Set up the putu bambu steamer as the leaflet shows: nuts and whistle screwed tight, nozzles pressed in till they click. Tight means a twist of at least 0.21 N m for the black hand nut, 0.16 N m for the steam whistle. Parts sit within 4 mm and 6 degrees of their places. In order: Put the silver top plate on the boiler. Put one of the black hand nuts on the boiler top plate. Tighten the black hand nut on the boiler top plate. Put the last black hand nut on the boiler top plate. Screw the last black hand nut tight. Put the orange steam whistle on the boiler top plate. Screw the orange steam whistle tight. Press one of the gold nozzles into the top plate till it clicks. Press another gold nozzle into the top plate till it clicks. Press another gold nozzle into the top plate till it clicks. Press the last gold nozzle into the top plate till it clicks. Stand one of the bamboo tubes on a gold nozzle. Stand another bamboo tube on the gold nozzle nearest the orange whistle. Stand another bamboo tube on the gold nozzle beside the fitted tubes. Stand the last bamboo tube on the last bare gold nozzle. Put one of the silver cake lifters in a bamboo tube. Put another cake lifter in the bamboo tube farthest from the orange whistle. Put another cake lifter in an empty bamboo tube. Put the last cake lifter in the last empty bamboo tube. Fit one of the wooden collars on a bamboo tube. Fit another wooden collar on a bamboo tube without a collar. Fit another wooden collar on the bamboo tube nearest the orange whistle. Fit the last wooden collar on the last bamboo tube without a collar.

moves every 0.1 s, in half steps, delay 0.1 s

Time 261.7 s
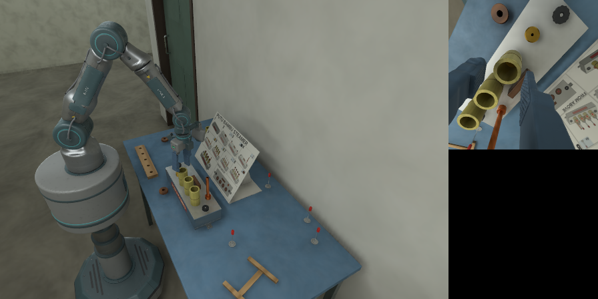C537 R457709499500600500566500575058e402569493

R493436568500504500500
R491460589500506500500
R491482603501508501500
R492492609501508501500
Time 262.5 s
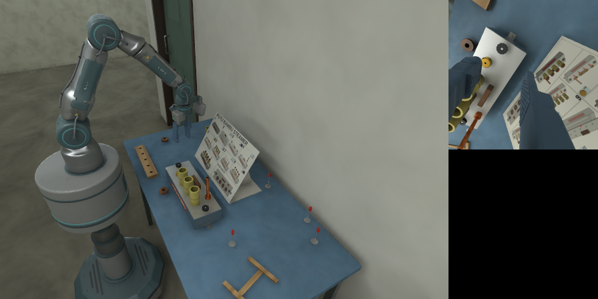C537 R456697538500600499573501568058e393566507

R514500610503508500500
R519500609503508500500
R521500608502508501500
R526500607500508500500
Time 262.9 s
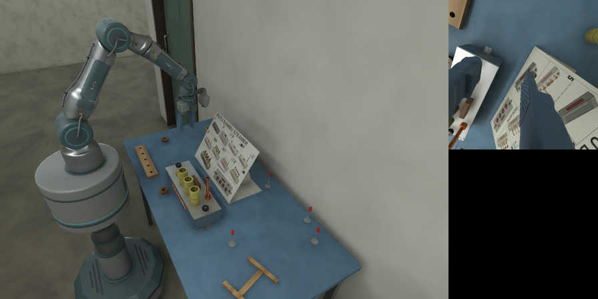C537 R459697561500600499578501563058e397572519

R530502606501508498500
R534508603503508500500
R536524595503508500500
R538542590503508500500
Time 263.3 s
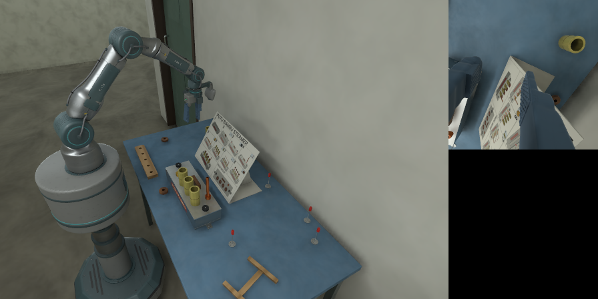C537 R466699584499600499581501558058e403582531

R538554585503508500500
R540562580502508497500
R541566575502506497500
R542568572503506499500
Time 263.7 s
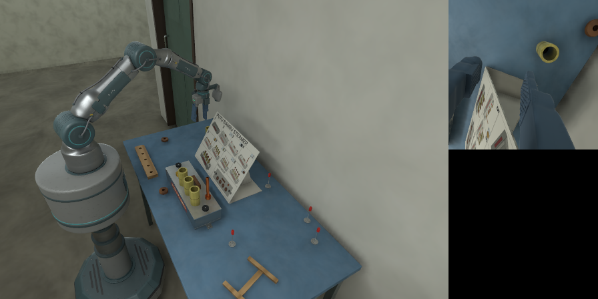C537 R475711603500600499585501553058e411599544

R542566564503506499500
R540562557
R528546540502504497500
R516528524
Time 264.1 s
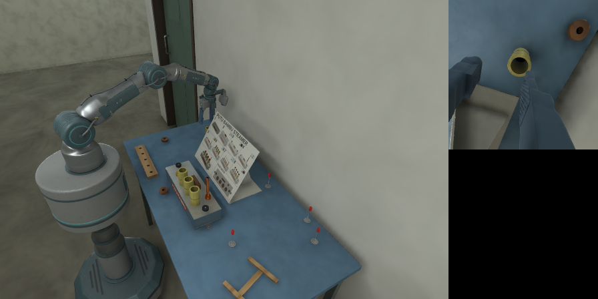C537 R483725617499600499586501550058e418624554

R507508508
R503502499503500499500
hold
hold
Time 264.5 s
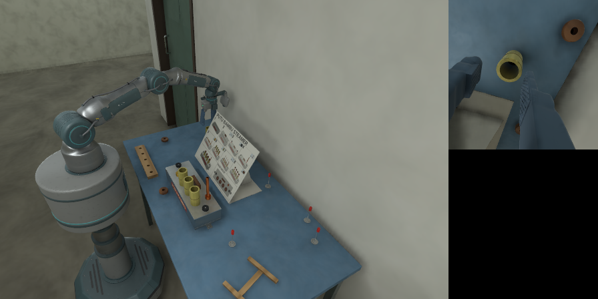C537 R485727619500600500587500549058e420632556

hold
hold
R498496495
R499496493
R499496493
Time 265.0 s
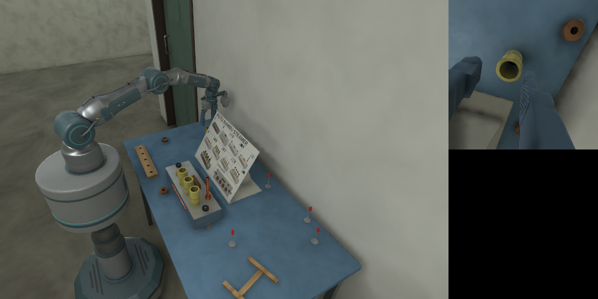C537 R485728619500600500587500549058e420631556

hold
hold
R499502497
R499510497
R499526497
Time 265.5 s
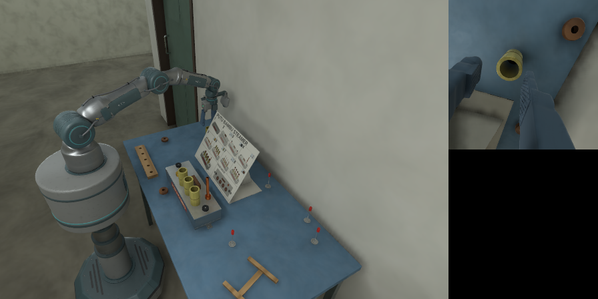C537 R485728618500600500587500549058e420631555

R500538496
R500546496
R499546497
R497536498
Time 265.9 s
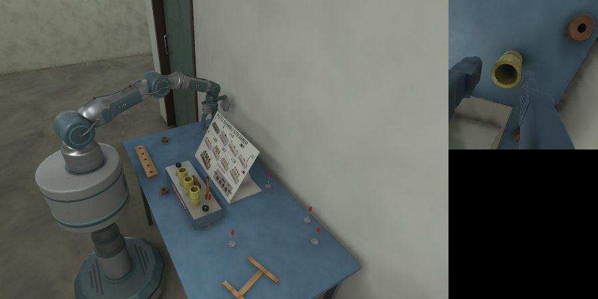C537 R485736618500600500587500549058e421637556

R498522496
R496508495
R492504493
hold
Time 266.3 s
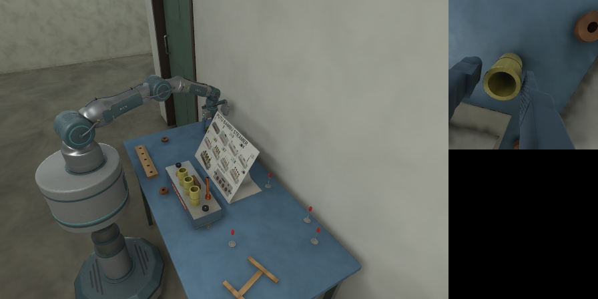C537 R485742618500600500587500549058e421641557

hold
hold
R498496496500500500460
R498496496500500500460
R498496496500500500460
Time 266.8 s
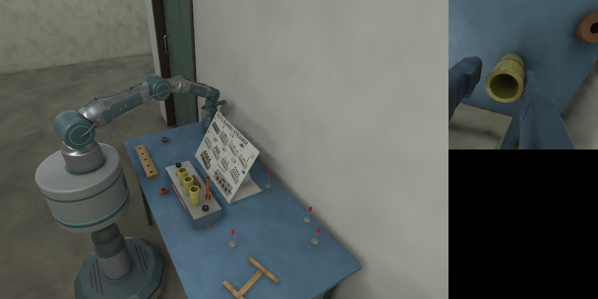C537 R484742618500600500587500549058e421640557

hold
R499498497500500500460
R499496497500500500490
R498492496500500500490
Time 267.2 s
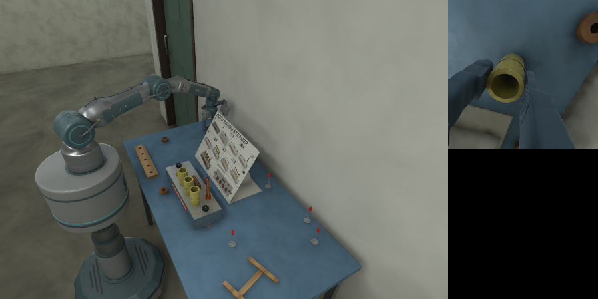C537 R485742618500600500587500549044e421640557

R498486496500500500490
R498472496
R498454496
R498446496
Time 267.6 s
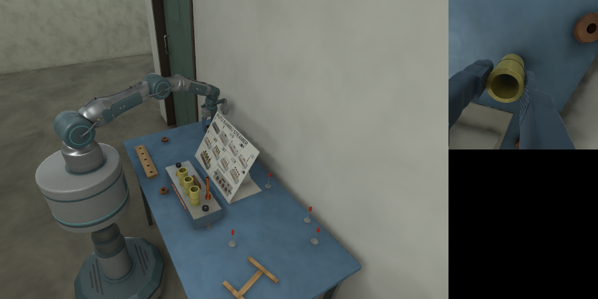C537 R485739618500600499587500549043e421639557

R498456495
R498472495
R499486497
hold
